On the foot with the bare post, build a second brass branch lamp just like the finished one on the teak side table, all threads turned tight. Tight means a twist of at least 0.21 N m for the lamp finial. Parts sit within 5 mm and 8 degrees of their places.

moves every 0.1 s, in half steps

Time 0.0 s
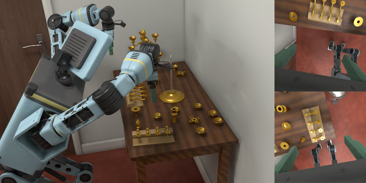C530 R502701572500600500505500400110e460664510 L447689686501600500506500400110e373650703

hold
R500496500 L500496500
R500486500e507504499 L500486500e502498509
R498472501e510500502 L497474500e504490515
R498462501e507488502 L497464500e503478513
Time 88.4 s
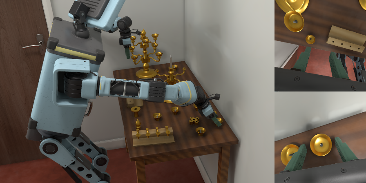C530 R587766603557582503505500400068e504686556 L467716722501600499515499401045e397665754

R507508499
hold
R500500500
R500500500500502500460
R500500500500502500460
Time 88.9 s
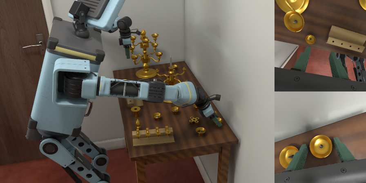C530 R588767603557582503505500400055e503688557 L467716722501600499515499401045e397665754

R500500500500500500460
R500500500500500500460
R500500500500500500490
R500500500500500500490
R500500500500500500490
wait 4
R500476503500496500500
R496446508500492500500
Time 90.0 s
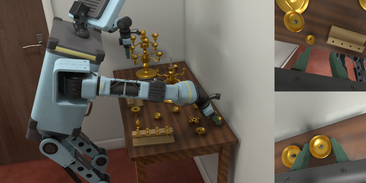C530 R587764603557582504507500400049e503686556 L467716722501600499515499401045e397665754

R491416523500486500500
R479402541501478502500
R472394557503474500500e511426478
R467398567503472500500
R462406576501472502500
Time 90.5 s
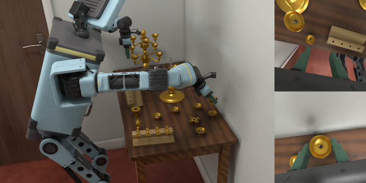C530 R581738617555582517528502404049e506669550 L467716722501600499515499401045e397665754

R457412583501472502500
R453422591501472502500
R450434599503470500500
R447450602503472500500
R443462607503472500500
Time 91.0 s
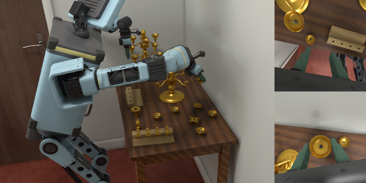C530 R568720642548582532552503414049e506660557 L467716722501600499515499401045e397665754

R442484608501472502500
R442506603501474502500
R453526578501478502500
R469532547503484500500
R485522520
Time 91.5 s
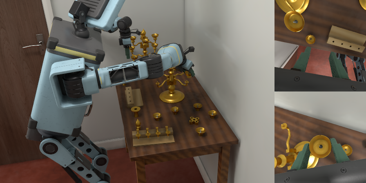C530 R557724663540582542567505426049e503664571 L467716722501600499515499401045e397665754

R495508507
hold
hold
R495504494
R488508489
R488510489
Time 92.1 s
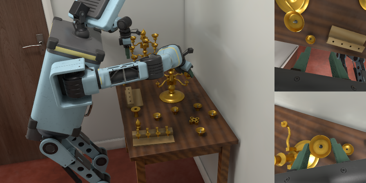C530 R555725662540582542567505426049e503665570 L467716722501600499515499401045e397665754

R490510491498500501500
R495512494
R499510498
R500508500
R498508501
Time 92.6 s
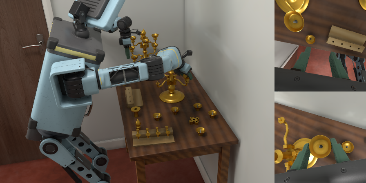C530 R554728661539582541567505426049e503666569 L467716722501600499515499401045e397665754

hold
hold
hold
R498506501
R498512501
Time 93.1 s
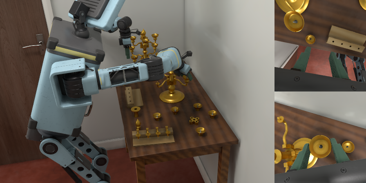C530 R554730661539582541567505426049e503666570 L467716722501600499515499401045e397665754

R498512501
hold
hold
R498500501500500500511
hold
hold
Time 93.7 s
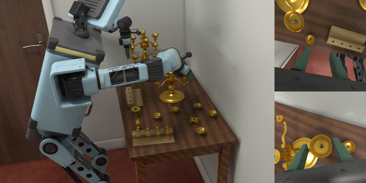C530 R553731662540582541567505426060e503667570 L467716722501600499515499401045e397665754

hold
R495488494
R486468483
R482450468500502500500e508450457
R477442454500504500500
